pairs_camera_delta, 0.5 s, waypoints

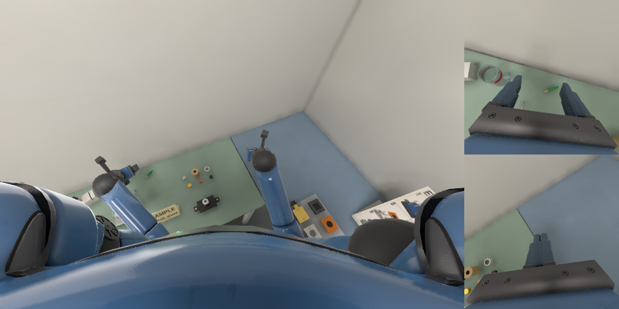R 107 -16 747, 1 -17 99, 100 1 -1, 2. L -500 81 757, -31 -10 94, 87 -43 25, 78. Base. Camera 832, 0 -51 -86

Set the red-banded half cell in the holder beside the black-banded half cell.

R: position x=+0 y=+0 z=+0 grip=-2 | L: position x=-130 y=+47 z=-5 rotation rx=+0.0 ry=-9.1 rz=-15.2 | base forward=+0 left=+0 turn_left=+0.0
